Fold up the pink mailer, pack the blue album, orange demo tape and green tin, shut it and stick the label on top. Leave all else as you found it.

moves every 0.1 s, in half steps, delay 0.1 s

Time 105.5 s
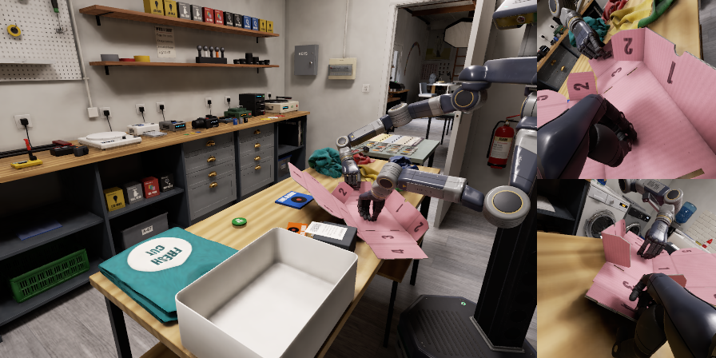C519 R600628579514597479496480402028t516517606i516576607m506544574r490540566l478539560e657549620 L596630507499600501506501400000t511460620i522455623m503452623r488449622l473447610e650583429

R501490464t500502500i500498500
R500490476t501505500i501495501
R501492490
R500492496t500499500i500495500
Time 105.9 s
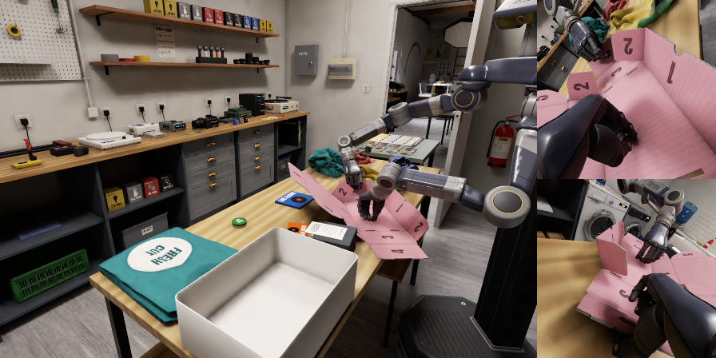C519 R600627573514597480496480402024t516520607i517573608m506544574r490540566l478539560e656548621 L596630507499600501506501400000t511460620i522455623m503452623r488449622l473447610e650583429

R500490496i500495500 Lt500501500
R499488492i501495500
R501486490t500499500i501495500
R501488492i500495500
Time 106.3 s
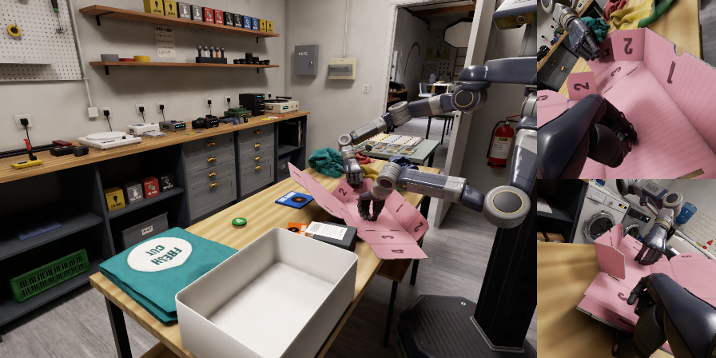C519 R600624572513597479496480402023t516518607i517567608m506544574r490540566l478539560e657547621 L596630507499600501506501400000t511460620i522455623m503452623r488449622l473447610e650583429

R499492492i500495500
R499494492i500495500
R499494492i500495500
R502494494i501495500
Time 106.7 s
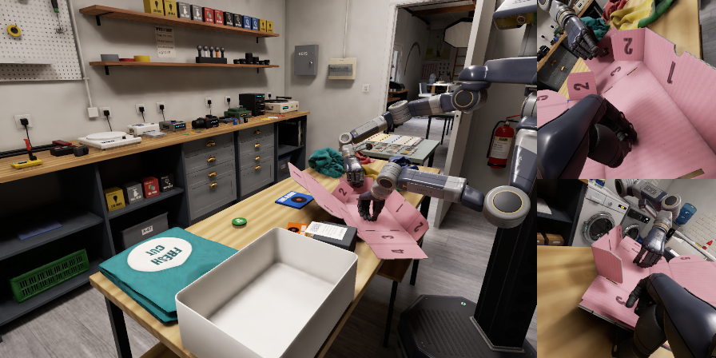C519 R600623570513597479496480402020t516517607i518561608m506544574r490540566l478539560e657546622 L596630507499600501506501400000t511460620i522455623m503452623r488449622l473447610e650583429

R501496492i501495500
R500498494i501495500
R500498496i500495500 Li501495502
Ri500495500
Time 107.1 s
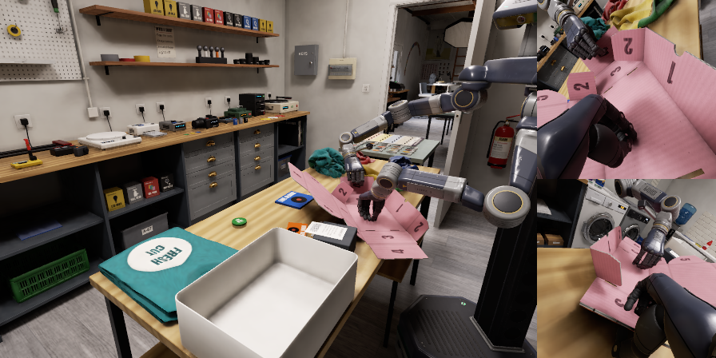C519 R600622569513597479496480402017t516517607i519555608m506544574r490540566l478539560e657546622 L596630507499600501506501400000t511460620i522455623m503453623r488449622l473447610e650583429

Rt500505499i500497498m500500499r500500499
Rt501511498i502494495m500500497r500500497l501500498
Rt502516495i503490491l501500497
R500488498t501515495i502489492m500500497r500500497
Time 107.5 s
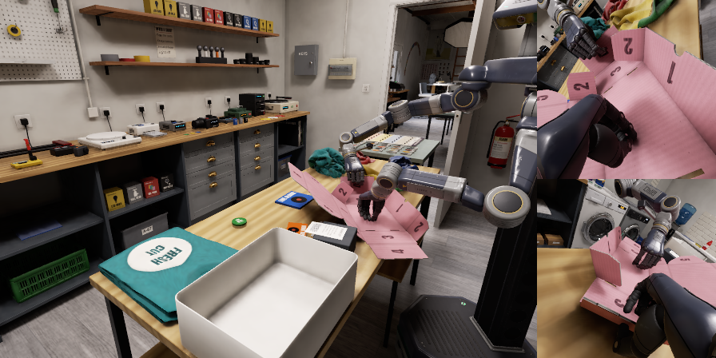C519 R600622569513597479496480402007t516524606i520550605m506544572r490540564l479539559e657546622 L596630507499600501506501400000t511460620i522455623m503452623r488449622l473447610e650583429

R500474496t501512496i502489495m500500497r500500497l501500497
R501464490t502515494i502489496m500500497r500500497
R501462486i502488494m500500497
R501458482t502515490i503488491m500500497r500500497l500500498
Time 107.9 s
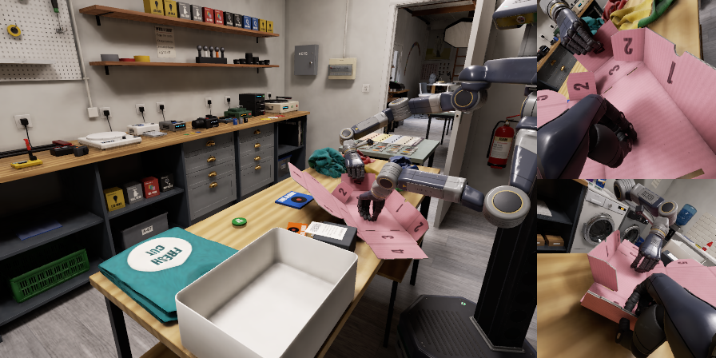C519 R600616568513597480497480402000t517531608i520545605m506544569r490541563l479539556e657543623 L596630507499600501506501400000t511460620i522455623m503453623r488449622l473447610e651583429

R500458476m500500497r500500497
R500460470m500500497l500500498
R500462468
R499466464m500501498r500500497l500501498
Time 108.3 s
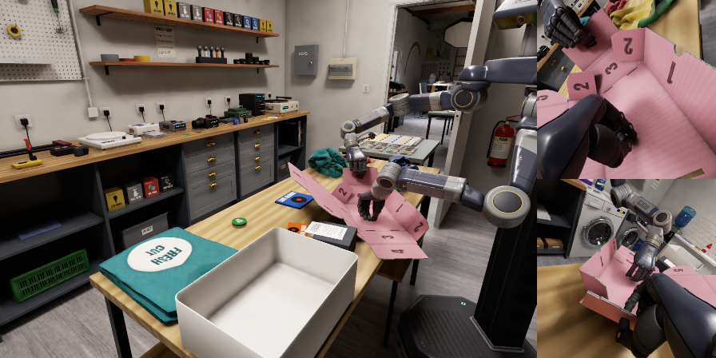C519 R600608563514597480497480402000t517532609i520545605m507544565r490542561l479540555e657538624 L596630507499600501506501400000t511460620i522455623m503452623r488449622l473447610e651583429

R501470458
R501470456
R501476454i503487489m500501499r500500497l500501498 Li501496502
R498482452496502500500
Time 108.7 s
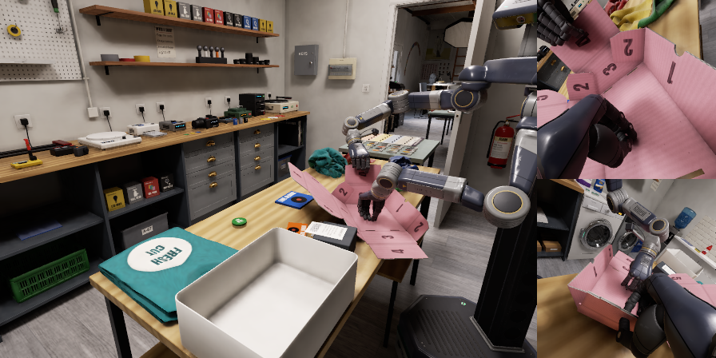C519 R600602554514597480497480402000t517532609i520545606m507545564r490542561l479541553e655534623 L596630507499600501506501400000t511460620i522455623m503453623r488449622l473447610e650583429

R498484452494504500500
R499490456492504501500r500501497l500500499 Li501495502
R499496464490504501500 L506524496
R502498466490504499500 Lt500499500
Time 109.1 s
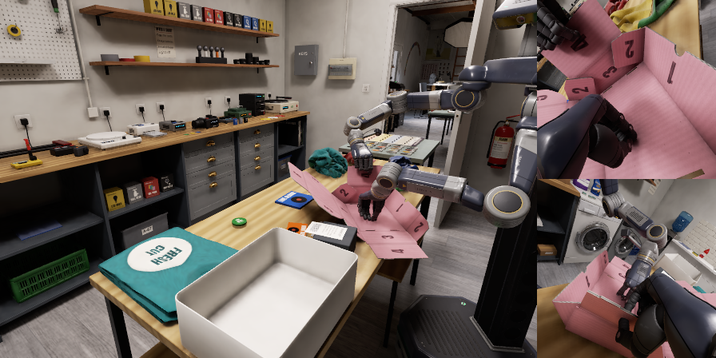C519 R600601545513596477497477403000t517531609i520544605m507546563r490544560l478542551e652535621 L596630507499600501506501400000t511461620i522456623m503453623r488449622l473447610e650583429

R501498464490502499500
R499502462490502499500
R497504462490504499500 Lm498493505
R499506464490504499500t500517486i503490491m500499499r500499499
